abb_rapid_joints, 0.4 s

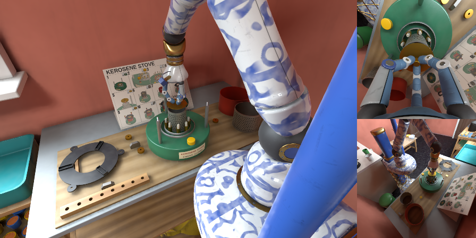R joints -48 27 -51 108 25 57 -19, 480 52 992, 0 0 -100, 100 8 0, 10, tips 0 -12 146, 11 7 146, -12 8 146. Torso joints 540. Base. Camera -107 336 1366, 73 -36 -58, -46 -89 -3
MoveAbsJ [-47.8,26.5,-51.1,108.0,24.7,57.2,-18.9], vmax, fine, tool0;
g_MoveTo 9.6;
Set_thumb [0.0,-12.1,145.7];
Set_index [10.5,6.6,145.6];
Set_middle [-11.8,7.6,145.5];
Set_torso [539.7];
Set_base [0.0,0.0,0.0];

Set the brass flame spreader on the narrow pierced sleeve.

MoveAbsJ [-45.5,28.9,-49.1,108.4,26.7,55.9,-20.6], vmax, fine, tool0;
g_MoveTo 0.0;
Set_thumb [0.0,2.7,137.8];
Set_index [-6.5,-5.4,133.6];
Set_middle [6.2,-4.4,133.5];
Set_base [0.0,0.1,0.0];
